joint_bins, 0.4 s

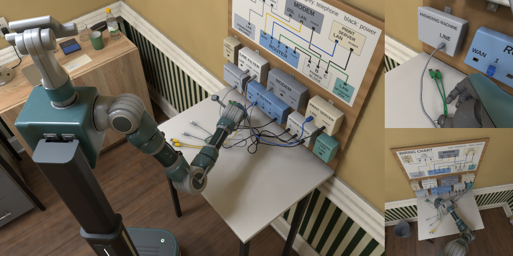R joints -12 29 32 94 44 -56 16, 442 -477 55, 25 32 -92, 80 -60 1, 11, tips 15 28 124, 15 66 126, 6 43 74, -10 40 66, -21 39 59. Torso joints 866. Base. Camera -626 -485 1248, 64 11 -76, 8 -99 -8

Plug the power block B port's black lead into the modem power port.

125 122 128 121 130 138 123 30 128 128 128 128 128 128 128 128 128 128 128 128 128 128 128 128 128 128 128
